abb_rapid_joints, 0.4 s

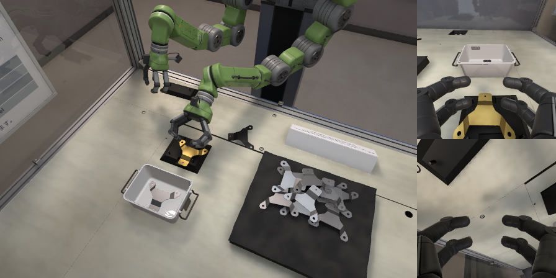R joints 11 17 81 37 118 149 53, 615 -311 95, 36 -9 -93, 57 81 14, 46, tips 18 -31 130, 18 30 130, -18 30 130, -18 -30 130. L joints -30 34 38 46 128 69 -78, 790 -81 92, 92 0 -39, 0 -100 -1, 46, tips 18 31 131, 18 -31 130, -18 -31 130, -18 31 130. Torso joints 503. Camera 1228 249 824, -53 -29 -80, -45 89 -3
T_ROB_R: MoveAbsJ [11.3,16.8,81.4,37.2,117.6,149.1,53.3], vmax, fine, tool0;
T_ROB_R: g_MoveTo 45.5;
T_ROB_R: Set_thumb [18.4,-31.1,130.3];
T_ROB_R: Set_index [18.4,30.4,130.4];
T_ROB_R: Set_middle [-18.4,30.4,130.4];
T_ROB_R: Set_ring [-18.4,-30.4,130.4];
T_ROB_L: MoveAbsJ [-30.2,34.2,37.6,46.0,128.2,68.9,-77.8], vmax, fine, tool0;
T_ROB_L: g_MoveTo 45.7;
T_ROB_L: Set_thumb [18.4,31.0,130.7];
T_ROB_L: Set_index [18.4,-30.7,130.4];
T_ROB_L: Set_middle [-18.4,-30.7,130.4];
T_ROB_L: Set_ring [-18.4,31.0,130.5];
Set_torso [503.1];

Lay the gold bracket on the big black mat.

T_ROB_R: g_MoveTo 46.0;
T_ROB_R: Set_thumb [18.4,-31.2,131.0];
T_ROB_R: Set_index [18.4,30.7,130.5];
T_ROB_R: Set_middle [-18.4,30.7,130.5];
T_ROB_R: Set_ring [-18.4,-30.7,130.5];
T_ROB_L: MoveAbsJ [-29.2,35.8,31.7,43.5,128.8,61.3,-71.5], vmax, fine, tool0;
T_ROB_L: g_MoveTo 45.8;
T_ROB_L: Set_thumb [18.4,30.5,130.3];
T_ROB_L: Set_index [18.4,-31.5,130.9];
T_ROB_L: Set_middle [-18.4,-31.5,130.9];
T_ROB_L: Set_ring [-18.4,30.8,129.9];
